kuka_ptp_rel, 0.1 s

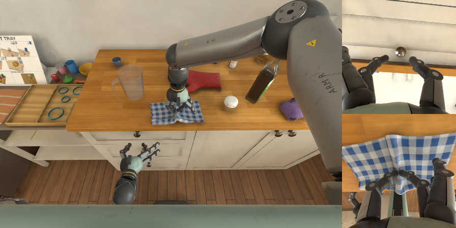R joints 101 2 -128 78 -55 18 -106, 575 -25 939, 1 0 -100, 6 -100 0, 0, tips 0 -10 145, 23 79 145, 0 7 146, -23 83 143. L joints 13 39 -97 108 84 -29 -65, 425 165 850, 94 0 -35, 0 100 -1, 46, tips 0 33 145, 23 -103 129, 0 -31 147, -23 -102 129. Torso joints 826. Base. Head 0 55. Camera 127 2 1542, 57 0 -82, 0 -100 0

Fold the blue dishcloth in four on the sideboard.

R: PTP_REL {A1 1.56, A2 0.66, A3 0.68, A4 1.20, A5 -0.86, A6 0.71, A7 0.16}
